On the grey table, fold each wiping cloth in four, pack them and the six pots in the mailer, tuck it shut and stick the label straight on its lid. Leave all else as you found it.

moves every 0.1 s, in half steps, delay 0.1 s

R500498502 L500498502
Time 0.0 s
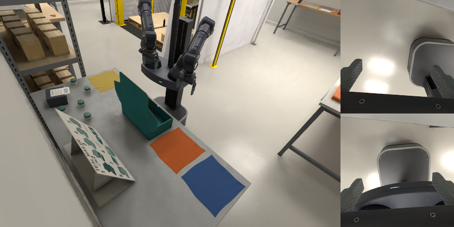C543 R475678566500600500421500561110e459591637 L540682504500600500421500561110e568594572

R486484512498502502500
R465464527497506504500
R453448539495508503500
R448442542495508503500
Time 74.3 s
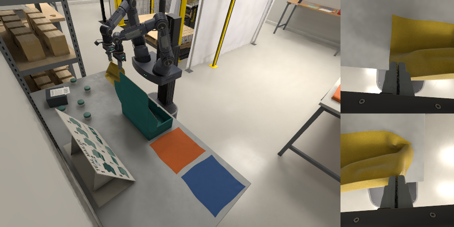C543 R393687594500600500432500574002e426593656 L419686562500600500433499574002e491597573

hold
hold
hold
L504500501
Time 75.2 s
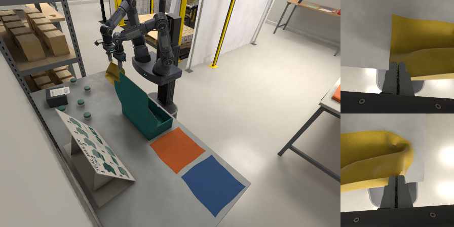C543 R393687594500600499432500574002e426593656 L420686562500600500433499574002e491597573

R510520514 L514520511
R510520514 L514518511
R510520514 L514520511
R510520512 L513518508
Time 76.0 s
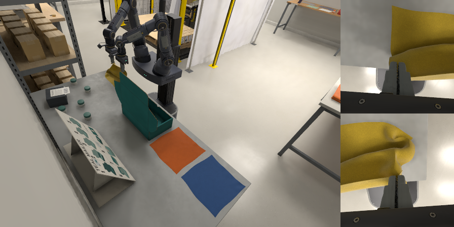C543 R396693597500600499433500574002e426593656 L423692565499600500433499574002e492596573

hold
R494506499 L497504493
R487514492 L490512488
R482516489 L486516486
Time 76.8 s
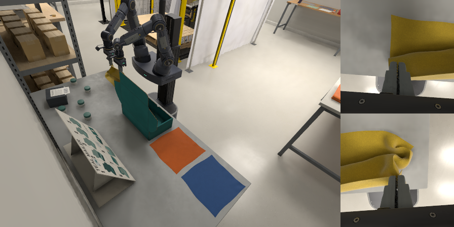C543 R392697593500600500433500574002e424595651 L419696561500600501433499574002e487598571

R480518486 L483518481
R480518486 L483518481
R480520486 L485520481
R480520486 L485520483
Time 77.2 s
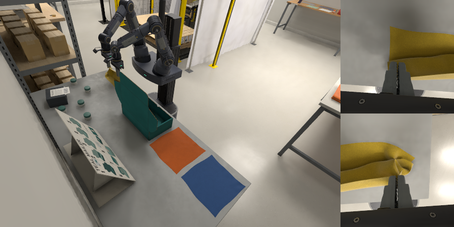C543 R388701590500600500433500574002e422598645 L415700558500600501433499574002e481601569

R482520489 L485520483
R484520489 L487520484
R484522489 L489520484
R486520489 L488520486
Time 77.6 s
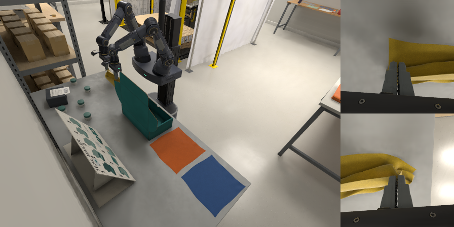C543 R385705586500600500433500574002e420601640 L411704554500600501433499574002e477604567

R485520491 L490520488
R487520494 L490522488
R489520494e496516477 L492520488
R492514497 L497514493
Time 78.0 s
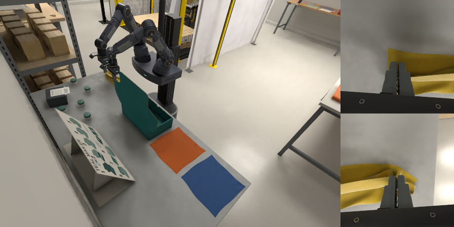C543 R382709584500600500433500574002e417604636 L408709552500600501433499574002e473607565

L500504498
hold
hold
hold
R505480509497500504500 L509480506495500503500
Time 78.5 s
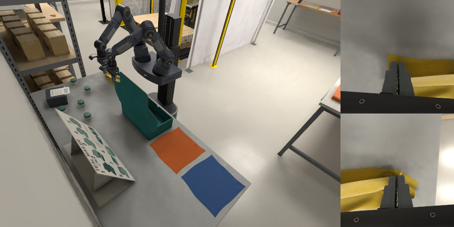C543 R381711583500600500433500574002e417605634 L407711551500600500433499574002e471608564

R511462516492500509500 L516462513493500507500
R517452519492500511500 L519450517490500511500
R515452517492500511500 L520452515490500511500
R513452516492502511500 L518452515490500509500
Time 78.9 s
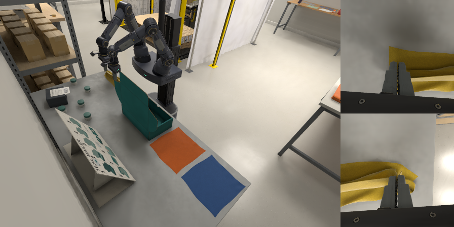C543 R383705585496600495432501574002e421600640 L409704553495600496432499574002e477603568

R515454517492502511500 L518454515490500509500
R513454516492500511500 L518452513490500509500
R516450515492500511500 L518450513490500511500
R516452515492500511500 L518452515490500511500
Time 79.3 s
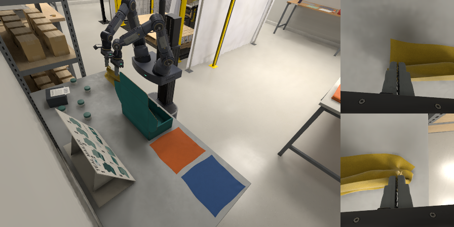C543 R386695588488599489432500574002e427595651 L413695556488599490432500574002e487598573

R513452516490500511500 L518452515490500511500
R514450514490500511500 L516450513490500511500
R514448514490500512500 L516448513488500510500
R514448514490502512500 L516448513488500510500
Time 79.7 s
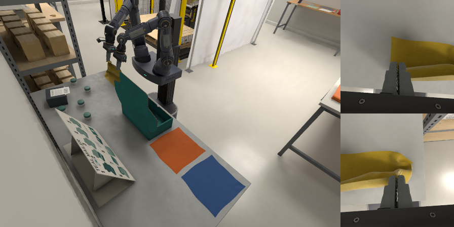C543 R389685590481596482432501574002e431591663 L416684558480596483432499574002e498594577

R514448514490502512500 L516446513488500510500
R512448514490500512500 L514448513490500511500
R510450514490500512500 L514450513490500511500
R512452514490500512500 L514450513488500512500
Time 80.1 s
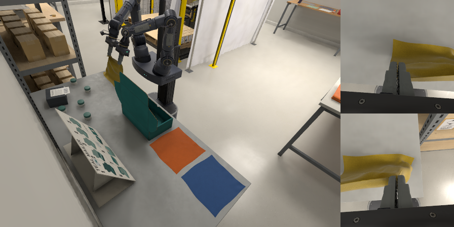C543 R392674593473593474432500574002e432589676 L418674561473593475432500574002e508592580

R512456512492502511500 L514454511488500512500
R510458512492502511500 L512456510490500511500
R510460512492500511500 L512462510490500509500
R510464512492500511500 L512464510490502509500
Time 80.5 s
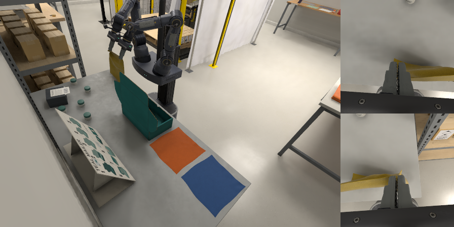C543 R394665595465588468433500574002e430590687 L421664563465588468432499573002e517592582

R510464512492500509500 L512464510492500509500
R511468510492502509500 L513466508493500507500
R509470508492502509500 L511470508493500507500
R505482505 L507482505493500505500
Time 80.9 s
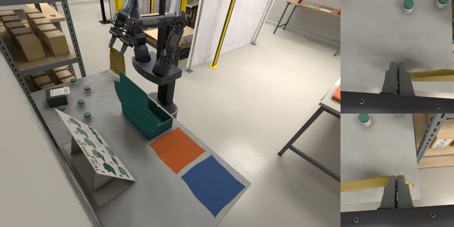C543 R396657597460584462432501574002e425592695 L423657565459584463432499574002e524593582

R501492504
hold
hold
hold
